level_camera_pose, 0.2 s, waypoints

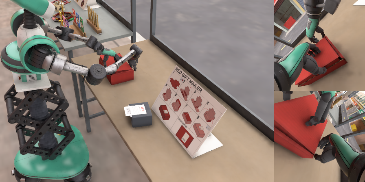R -25 1042 1617, 20 97 9, -43 0 90, 29, tips 15 25 124, 21 68 125, 4 69 126, -13 69 122, -27 71 109. L -168 1008 1593, 6 100 3, -93 6 -36, 64, tips 15 -7 125, 21 -86 125, 4 -87 125, -12 -81 122, -27 -83 109. Base. Camera 1111, 0 61 79, 100 0 0
R494760654520597509457500590029t500500500i500500500m500500500r500500500l500500500 L458752648506600503407506464064t500500500i500500500m500500500r500500500l500500500 B500500500

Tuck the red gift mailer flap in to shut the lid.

R494760654520597510457500590029t500499500i500500499m500501500r500501500 L457755648492600497407492464051t500496500i500503500m500504501r500499500l500499500
